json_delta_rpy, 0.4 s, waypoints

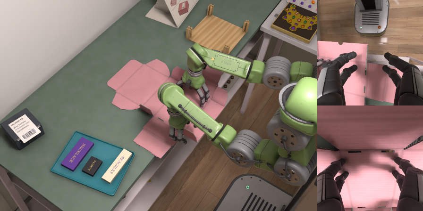R 524 -70 16, 0 0 -100, -100 0 0, 115, tips 19 -65 147, 18 65 147, -18 65 147, -18 -65 147. L 425 138 70, -22 -20 -96, -3 98 -19, 65, tips 18 41 146, 18 -40 147, -18 -40 147, -18 40 147. Base. Camera 59 916 1365, 33 -51 -80, -82 -57 3

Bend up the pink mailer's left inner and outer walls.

{"right": {"position": {"x": -3.1, "y": -0.1, "z": -8.8}, "rotation": {"roll": -0.1, "pitch": -0.3, "yaw": -0.5}, "grip": 0.79, "thumb": {"thumb_x": 0.4, "thumb_y": 0.0, "thumb_z": 0.0}, "index": {"index_x": 0.0, "index_y": -6.0, "index_z": 1.1}, "middle": {"middle_x": 0.0, "middle_y": -3.2, "middle_z": 0.9}, "ring": {"ring_x": 0.0, "ring_y": 5.6, "ring_z": 2.0}}, "left": {"position": {"x": 25.6, "y": 102.7, "z": -24.4}, "rotation": {"roll": -12.7, "pitch": -3.4, "yaw": 2.8}, "thumb": {"thumb_x": 0.0, "thumb_y": -0.1, "thumb_z": 0.2}, "index": {"index_x": 0.0, "index_y": -0.2, "index_z": 0.2}, "middle": {"middle_x": 0.0, "middle_y": 0.0, "middle_z": 0.2}, "ring": {"ring_x": 0.0, "ring_y": 0.3, "ring_z": 0.2}}, "base": {"forward": -0.1, "left": 0.0, "turn_left": 0.0}}
